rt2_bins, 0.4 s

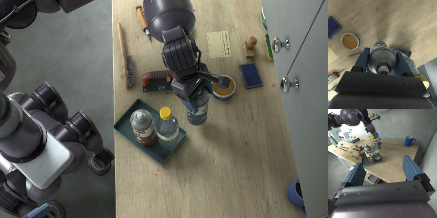R 567 -78 263, 19 98 -7, 98 -19 5, 94. L 589 407 195, 37 2 -93, 5 -100 0, 60. Camera 858 25 1175, -30 27 -91, 75 66 -5

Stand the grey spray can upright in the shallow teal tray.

0 128 128 128 128 128 128 0 57 102 123 127 128 74 122
